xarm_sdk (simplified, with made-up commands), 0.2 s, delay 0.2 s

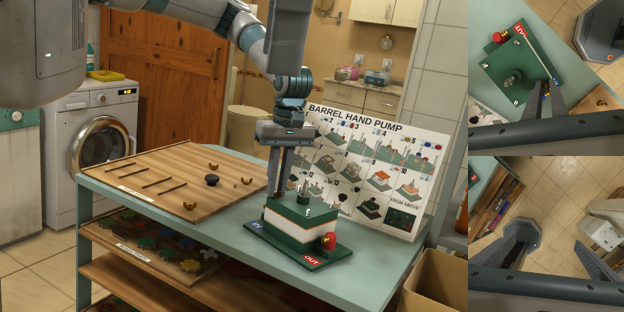R 436 -290 496, 0 0 -100, 0 -100 0, 128. L 510 299 122, 0 0 -100, -95 -31 0, 16. Camera 411 -687 530, -1 95 -32, 99 5 11
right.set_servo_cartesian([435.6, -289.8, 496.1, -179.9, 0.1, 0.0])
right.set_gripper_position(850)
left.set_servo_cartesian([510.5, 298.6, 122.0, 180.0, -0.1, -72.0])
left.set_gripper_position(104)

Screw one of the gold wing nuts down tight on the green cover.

right.set_servo_cartesian([435.2, -289.6, 496.3, -179.9, 0.1, -0.1])
left.set_servo_cartesian([509.7, 298.7, 122.2, 179.9, 0.1, -76.8])
left.set_gripper_position(0)
